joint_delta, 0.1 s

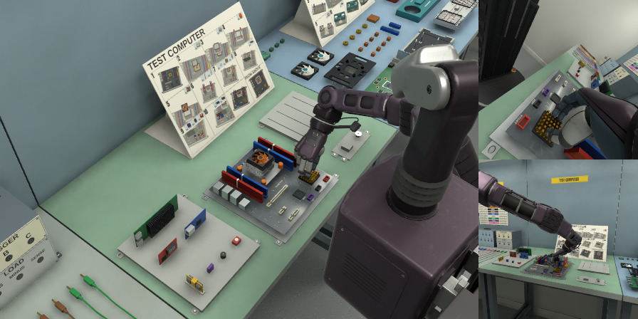R joints 48 54 -68 58 114 -76 -109, 439 -318 37, 0 0 -100, -16 99 0, 21, tips 13 24 104, 20 57 105, 6 57 105, -9 34 56, -18 33 50. Torso joints 797. Base. Camera -109 465 1043, 51 -48 -72, -68 -73 0

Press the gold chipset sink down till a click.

R497513504528500504514517t499491501i500510501m501505501r500499499l501500500 B500500500
